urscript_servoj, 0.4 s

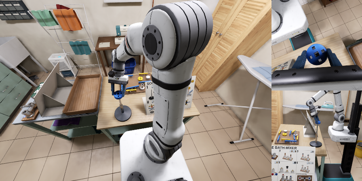R joints -21 12 117 19 76 32, 358 194 292, -47 16 -87, 33 94 0, 57. Torso joints 530. Base. Head -9 51. Camera -1 138 756, 62 -10 -78, -16 -99 0
servoj([-0.3738, 0.2018, 2.0338, 0.3397, 1.3272, 0.5605])
rq_move(124)
set_torso([0.530])
set_base([0.000, 0.000, 0.0000])
set_head([-0.1572, 0.8911])

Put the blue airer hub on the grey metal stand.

servoj([-0.3727, 0.2243, 2.0480, 0.3431, 1.2938, 0.5480])
rq_move(146)
set_base([0.000, 0.000, 0.0001])
set_head([-0.1550, 0.8907])
